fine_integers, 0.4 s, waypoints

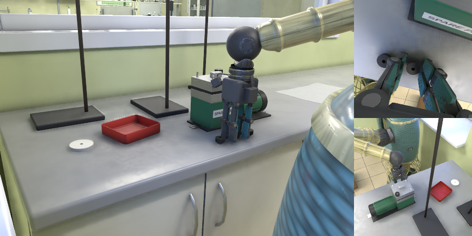R 570 -270 22, 1 1 -100, -1 -100 -1, 35. Camera 33 302 320, 77 -54 -32, -57 -82 2
56959,-27046,2236,-31365,161,-98,3451

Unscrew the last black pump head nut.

57137,-27145,11972,-30610,6783,-140,3451
